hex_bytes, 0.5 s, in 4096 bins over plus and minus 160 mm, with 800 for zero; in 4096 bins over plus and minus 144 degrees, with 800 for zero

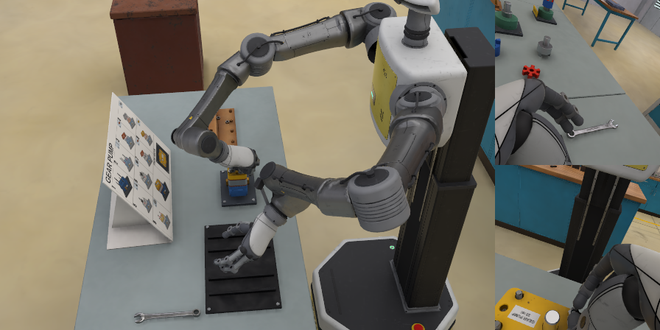R -50 1164 1294, 1 94 35, 100 -2 3, 0, tips 18 40 122, 19 62 123, 7 47 71, -11 45 64. L -97 1122 950, -78 59 23, 13 -21 97, 68, tips 12 -9 134, 26 -93 135, 7 -93 135, -11 -44 71. Base. Camera 1279, -2 66 75, 100 3 0

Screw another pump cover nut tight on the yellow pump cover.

8037FF7D47BB7FA8BAFDE7FF7848287F08878338008008178007F580F7FF7FF7FE800800800584800800800800800800800800800800800800800800800
